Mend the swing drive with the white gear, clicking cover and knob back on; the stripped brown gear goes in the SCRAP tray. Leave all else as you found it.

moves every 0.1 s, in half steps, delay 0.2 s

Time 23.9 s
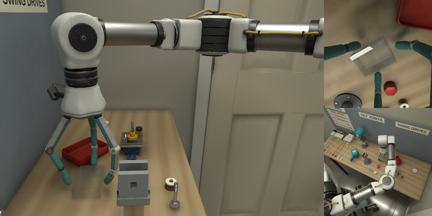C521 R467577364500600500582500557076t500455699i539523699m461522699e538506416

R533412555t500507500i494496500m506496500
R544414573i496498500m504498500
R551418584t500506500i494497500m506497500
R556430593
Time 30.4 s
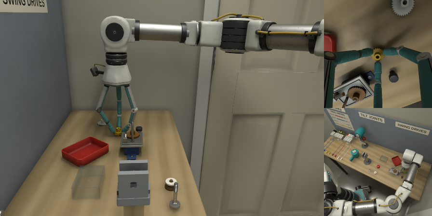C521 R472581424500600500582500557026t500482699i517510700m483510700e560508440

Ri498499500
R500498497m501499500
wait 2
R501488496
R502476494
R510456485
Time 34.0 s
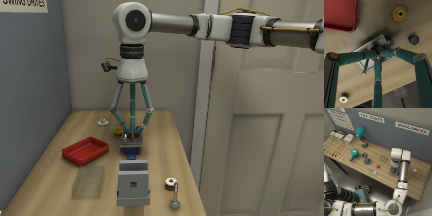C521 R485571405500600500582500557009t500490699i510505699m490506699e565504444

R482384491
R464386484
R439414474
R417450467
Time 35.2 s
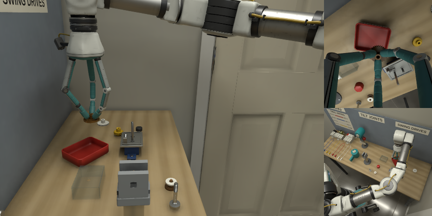C521 R457561395501600500582500557009t500490699i510506699m490506699e541498421

R495536496
hold
hold
hold
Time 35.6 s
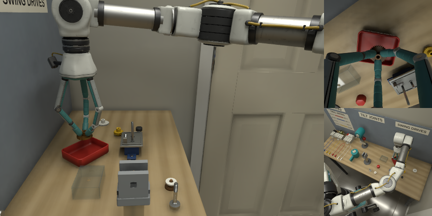C521 R455569394500600500582500557009t500490699i510506699m490506699e540501420

hold
hold
R502514501
R503530505
R502544507
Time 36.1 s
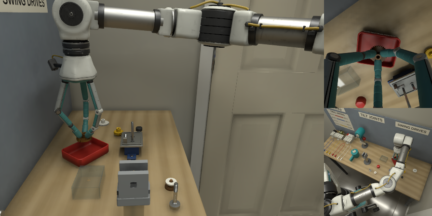C521 R455570394500600500582500557009t500490699i510506699m490506699e540502420

R502546504
R500540500
R502534497
R502524497
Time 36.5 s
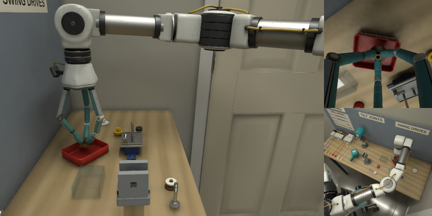C521 R455577395500600500582500557009t500490699i510506699m490506699e541506420

R501516498t500504498i494498498m506496497
R500508497t500501499i498499499m502499499
R500504497t500499500i501500500m499500500
Rt500499500i502500500m499501500
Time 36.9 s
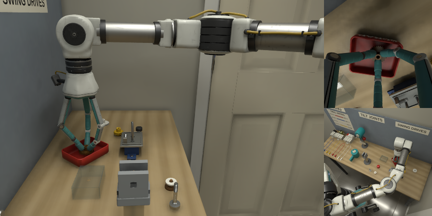C521 R455581395500600500582500557009t500490699i510506699m490506699e541508420

Rt500498500i502501500m499501500
Rt500497500i502501500m498501500
Rt500494500i505503500m495503500
hold
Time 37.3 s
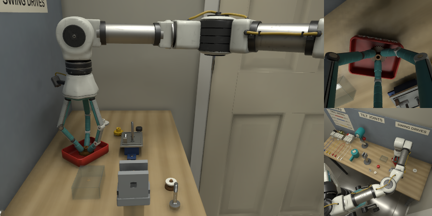C521 R455581395500600500582500557013t500487699i512506699m488507700e541508420

hold
hold
hold
hold
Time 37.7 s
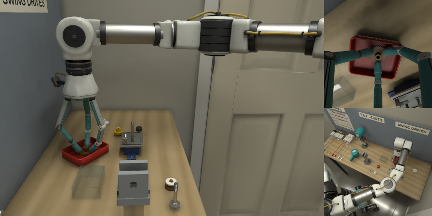C521 R455581395500600500582500557024t500482699i516509699m484509700e541508420

R502488497
R501474498
R502448507
R502426520503500500500
R503418551
R507424585504500501500
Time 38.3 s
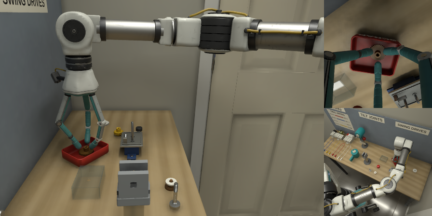C521 R455577396500600500582500557024t500482699i516509699m484509700e541506421

R506446617504500501500
R507472636506500499500
R506496643506500499500
R507512641506500499500
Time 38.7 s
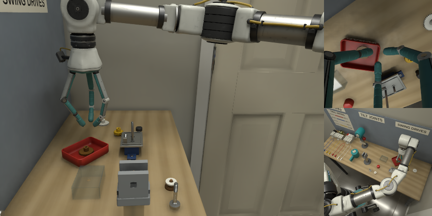C521 R455567409499600502582499557024t500482699i516509699m484509700e543500423

R508520631506500499500
R509522614507500501500
R506518589
R504512565
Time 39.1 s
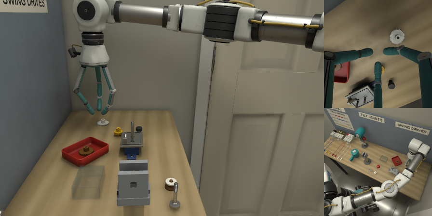C521 R456568431500600504582498557024t500482699i516509699m484509700e546499426

R503506541
hold
hold
hold
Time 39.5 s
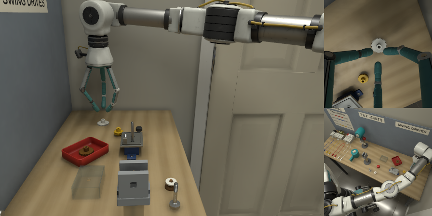C521 R456571443500600506582497557024t500482699i516509699m484509700e546500427

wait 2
R498514499
R496530502
R496544502
R496546499
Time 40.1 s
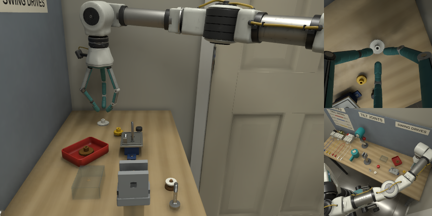C521 R456572443500600506582497557024t500482699i516509699m484509700e546500427

R498540499
R501532498
R501524498502500501500
R502518497
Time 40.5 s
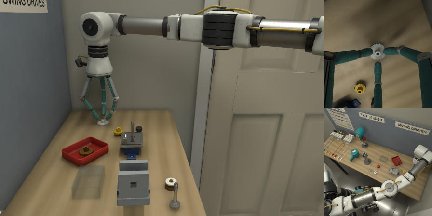C521 R455580444500600506582497557024t500482699i516509699m484509700e544505425

hold
hold
hold
Rt500501500i498499500m502499500
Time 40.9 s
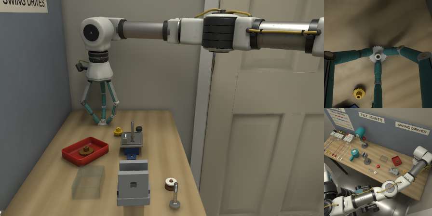C521 R455582444499600507582497557024t500482699i516509699m484509700e545506425

Rt500504500i496498500m504497500
Ri496498500m504497500
Rt500504500i496498500m504497500
Rt500504500i496498500m505498500
Ri496498500m505498500
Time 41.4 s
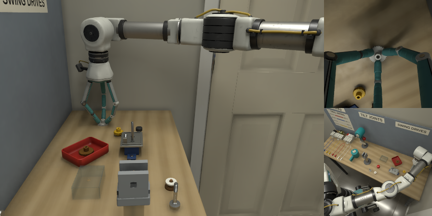C521 R455582444499600507582497557016t500486699i513507699m487507700e545506426

Rt500504500i496498500m505498500
Rt500502499i496498498m504498498
Rt500505498i492495496m508495496
hold
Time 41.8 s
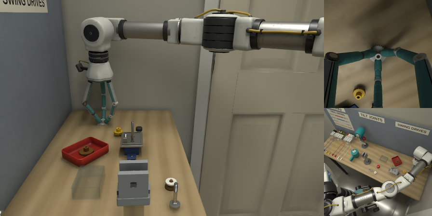C521 R455582444499600507582497557010t500489699i511506700m490506700e545506426

Ri493496497
hold
hold
R502490497
R504480495
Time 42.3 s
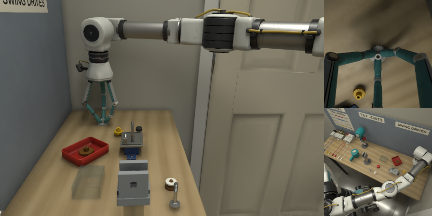C521 R455582444499600507582497557009t500489699i510505699m491505699e545506426

R511460483
R525444466
R544438438498500499500
R565440416
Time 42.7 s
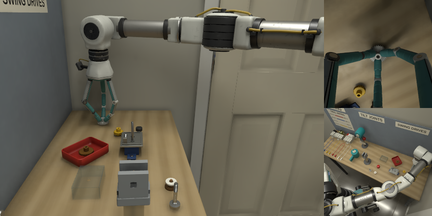C521 R456580443499600507582497557009t500489699i510505699m491505699e545505426

R578446399496500499500
R586450389
R587450388496500499500
R585450387
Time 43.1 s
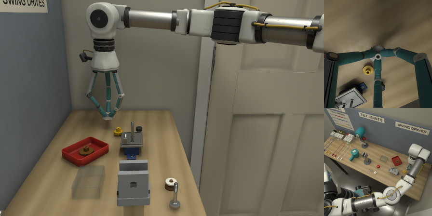C521 R464571433499600507582497557009t500489699i510505699m491505699e554501435

R582456391
R574466401497500498500
R561486421
R543506442496500499500
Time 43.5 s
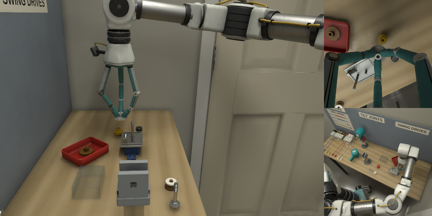C521 R477564416499600505582498557009t500489699i510505699m491505699e562498441

R526516464
R512516482i493498498
R505510491498500499500
hold
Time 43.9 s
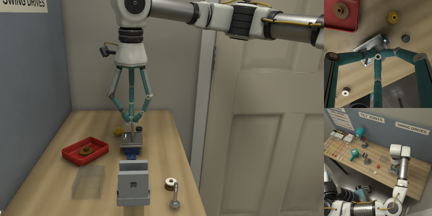C521 R485564406499600504582499557009t500489699i510505699m491505699e564499443

hold
hold
Ri493496497
hold
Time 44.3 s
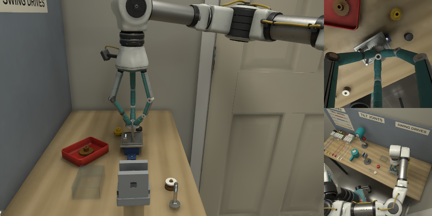C521 R485565405500600503582499557009t500489699i510506699m491505699e565500443

R501500498
R501506498
R501514498
R500516497
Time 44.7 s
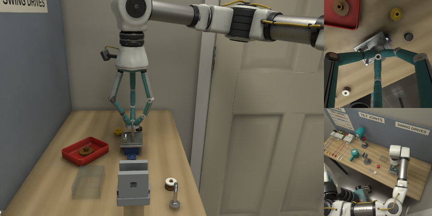C521 R485565405500600503582499558009t500489699i510506699m491505699e565500443

R500516497
R500514497
R501514496
R502518497
